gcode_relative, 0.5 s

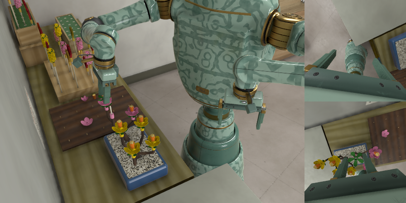R 491 -194 317, 15 -8 -99, -45 -89 0, 43. L 294 222 261, 0 0 -100, 41 -91 0, 110. Base. Camera 1011 473 949, -59 -51 -63, -62 79 -6

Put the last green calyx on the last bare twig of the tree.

T1 G91 G1 X-0.6 Y6.8 Z-4.6 A-0.1 B0.0 C0.3 S40.9
